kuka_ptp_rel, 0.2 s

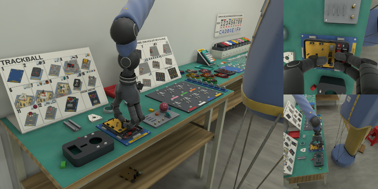R joints 92 12 -116 117 -69 -13 30, 566 43 31, 7 -3 -100, -95 31 -8, 17, tips 0 -21 158, 15 19 160, -15 19 160. Torso joints 745. Camera 165 733 483, 40 -83 -38, -90 -44 3

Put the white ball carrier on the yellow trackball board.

PTP_REL {A1 0.79, A2 0.53, A3 1.19, A4 -0.01, A5 -1.04, A6 1.44, A7 3.60}
GRIP(37.3)
SET_thumb({thumb_x 0.0, thumb_y -11.3, thumb_z 0.0})
SET_index({index_x 0.0, index_y 13.0, index_z 0.1})
SET_middle({middle_x 0.0, middle_y 13.4, middle_z 0.1})
